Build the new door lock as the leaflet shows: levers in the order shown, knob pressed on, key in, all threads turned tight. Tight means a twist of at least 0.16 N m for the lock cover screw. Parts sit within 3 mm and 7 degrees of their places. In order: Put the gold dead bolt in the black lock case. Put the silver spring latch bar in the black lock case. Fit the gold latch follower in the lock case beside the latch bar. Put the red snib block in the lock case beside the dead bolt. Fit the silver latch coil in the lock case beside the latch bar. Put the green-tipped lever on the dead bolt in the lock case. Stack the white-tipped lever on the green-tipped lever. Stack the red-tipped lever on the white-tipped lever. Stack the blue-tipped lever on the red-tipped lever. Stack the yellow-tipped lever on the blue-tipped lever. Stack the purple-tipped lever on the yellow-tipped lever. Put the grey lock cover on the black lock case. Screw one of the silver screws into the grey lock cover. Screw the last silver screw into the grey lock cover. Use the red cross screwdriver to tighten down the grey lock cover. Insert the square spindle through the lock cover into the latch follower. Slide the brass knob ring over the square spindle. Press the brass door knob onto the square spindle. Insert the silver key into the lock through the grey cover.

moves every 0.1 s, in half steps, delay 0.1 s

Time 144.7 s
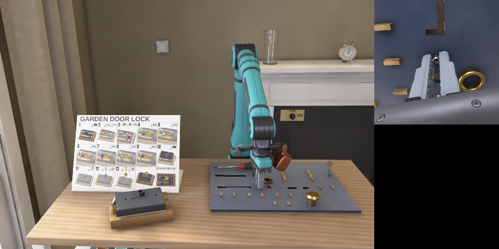C519 R560668542500600500489500599010

R500474502
R496444502500498500500
R488416499500496500500
R467396492500492500500
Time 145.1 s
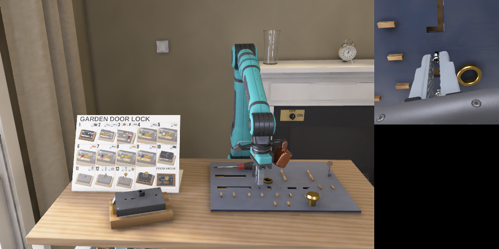C519 R560662542500600500489500599010

R440394483500488500500
R403418473500484502500
R376446467500482502500
R358474463500480502500
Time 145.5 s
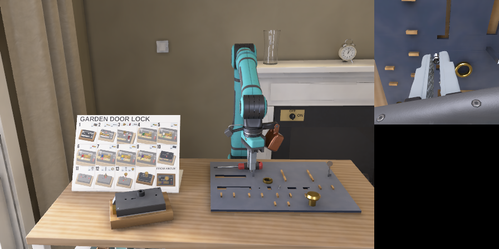C519 R548646539501600500481500598010

R351488461500480502500
R349498460500478502500
R349500461501478502500
R351500461501478502500
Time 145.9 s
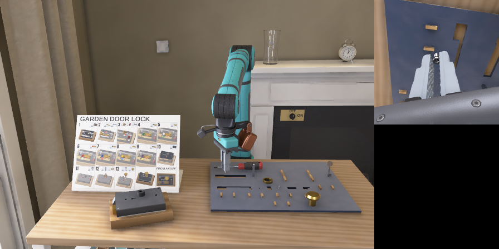C519 R527644533501600500471501596010

R351500459499478502500
R350500460499478502500
R350500461499478502500
R351500460499478502500
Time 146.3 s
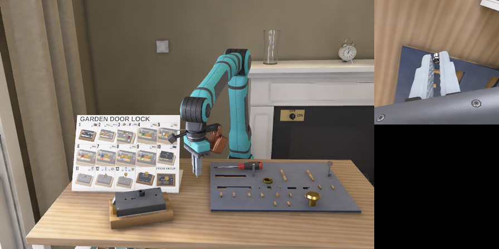C519 R498644525501600500457500590010

R351500459499478502500
R351500460499478502500
R351502461501480503500
R352506461501480503500
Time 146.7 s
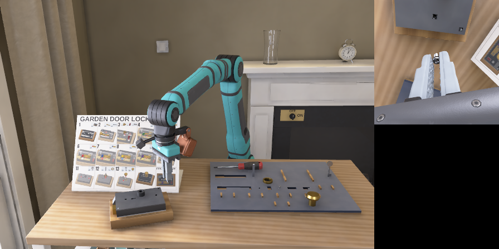C519 R472644518501600500445501584010

R356510460501482503500
R366518463499486502500
R386526468499490502500
R423532482
